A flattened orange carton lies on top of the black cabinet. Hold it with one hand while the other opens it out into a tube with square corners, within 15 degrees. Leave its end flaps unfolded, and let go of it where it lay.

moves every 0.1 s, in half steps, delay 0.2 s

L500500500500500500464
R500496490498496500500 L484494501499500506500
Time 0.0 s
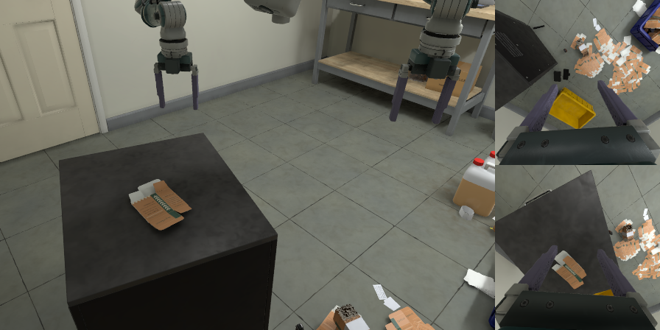C534 R456609475500600500600500494080e433554525 L593590425500600500600500494080e612530477

R500492473494492501500 L456486505500502518500
R499486455490486500500 L424476508500502531500
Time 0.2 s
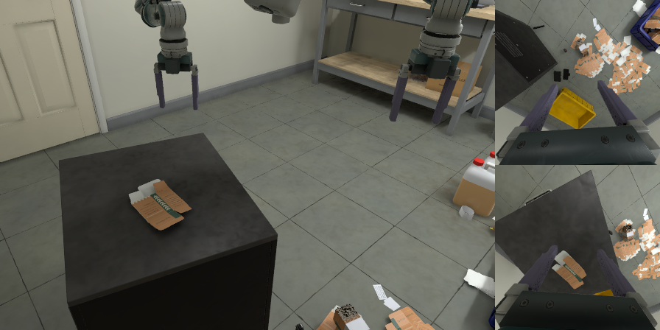C534 R456609475500600500600500495080e433554525 L592589425499600500600501494080e612530477

R498480441487480499500 L399470513500504541500
R499476429484476499500 L379466517502504549500
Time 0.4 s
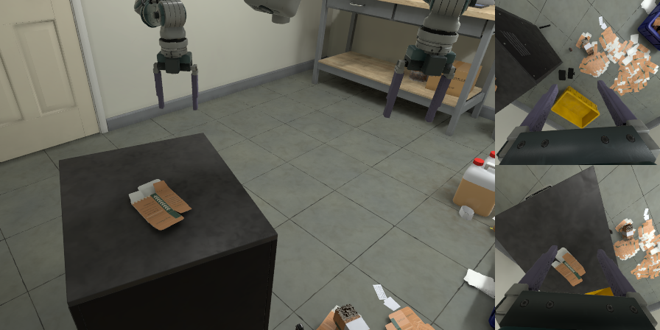C534 R456607469500600495600500501080e433554523 L582586426486599500599514493066e612530477

R501474418481474498500 L371464519503504551500
R500474412481472498500 L370462521501504551500
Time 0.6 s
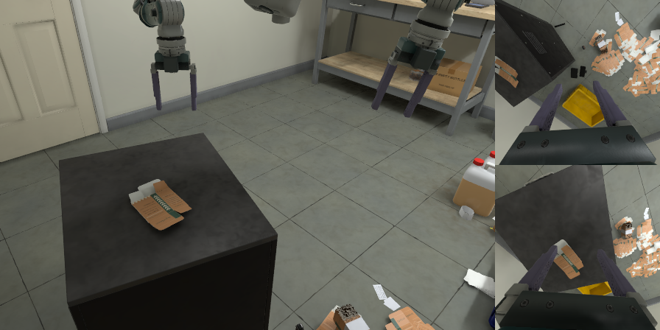C534 R456606464501600491600500507080e433553519 L573584427474596500596526491052e612531477

R499472410481470496500 L370464523500504549500
R501474410479470496500 L368466526500504549500
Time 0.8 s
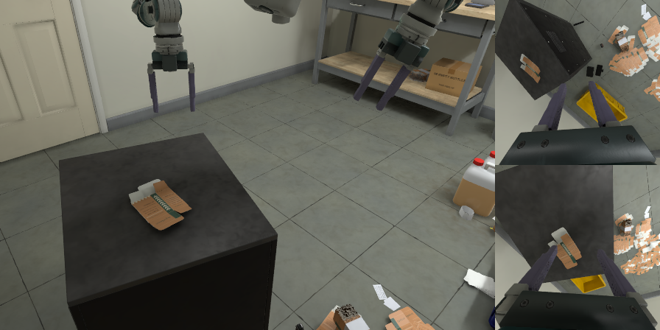C534 R456603455503599485599500517080e434553514 L560580429458591501590542490044e610534477

R502476412478470494500 L370466525502504547500
R504478411480470494500 L373468527502504547500e473532500
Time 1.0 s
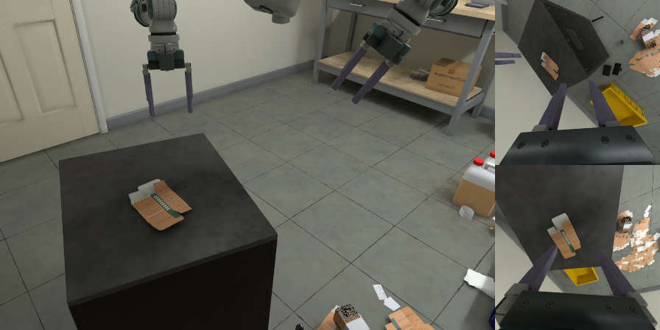C534 R456600446506598479596500527080e434552510 L547577431443582502582556489044e609537478

R503478409480470492500 L373468527501504545500
R503478409479470490500 L371468529499504545500
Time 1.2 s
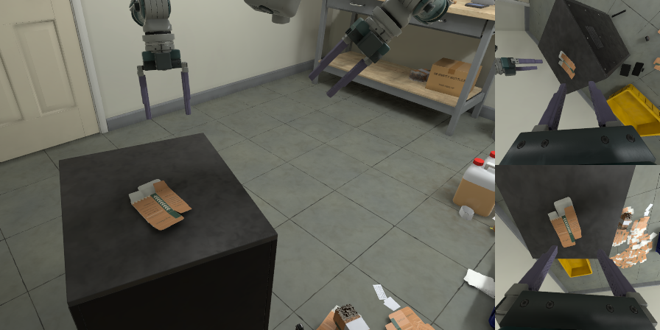C534 R456598437511596474593500537080e435551505 L534573434431573503572568488044e606540478

R502480412481470490500 L374468531499502543500
R503482416482472492500 L378472530500502541500
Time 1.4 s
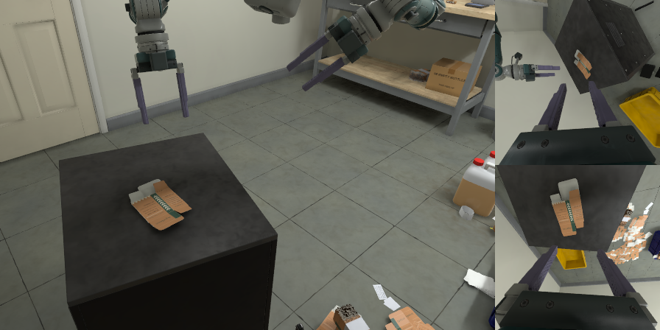C534 R457596428517594469588499547080e437550500 L521570437421561504561579487044e602544478

R504484423484474491500 L381474529500502539500
R505488436486478491500 L393478527501502535500
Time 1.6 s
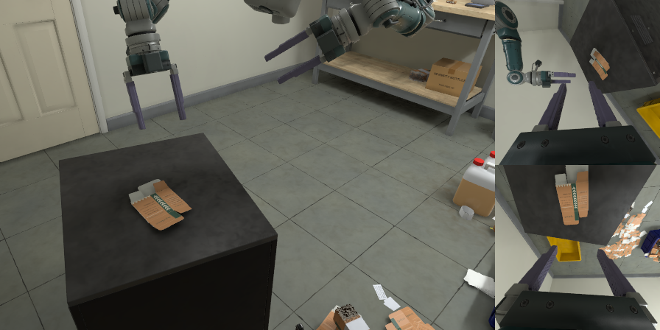C534 R457594419524591466583499556080e439547494 L509567440413550504549586487044e597548478

R503490448490484492500 L415484524500502529500
R503496467493490495500 L446490516500502518500
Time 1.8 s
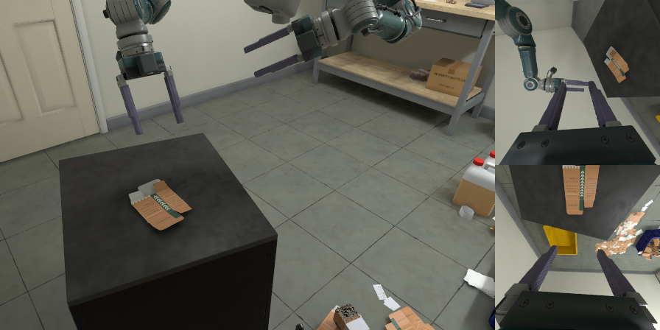C534 R458592411531588464577499564080e442545489 L496564443407536506535593487044e591552479

R501498484 L477496507
hold
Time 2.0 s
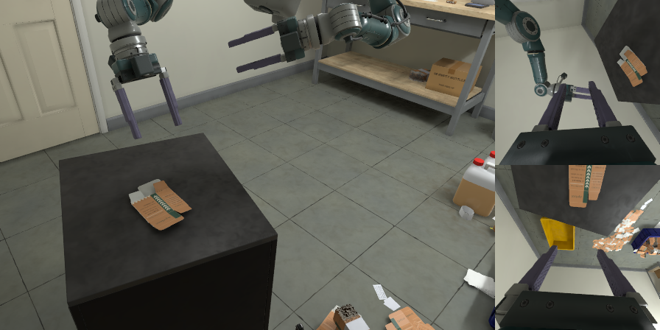C534 R458592408533587463575500566080e444543486 L491563444405531506530594487044e587554480

L500500500
R500500500500500500500
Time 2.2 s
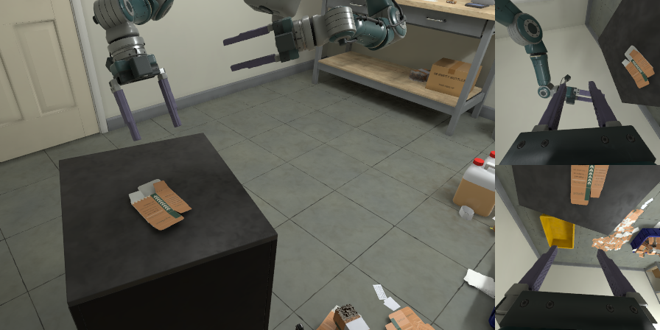C534 R458592408533587463575500566080e444542485 L491563444405531506530594487044e586554480

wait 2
R500502500
R500506500 L500506500
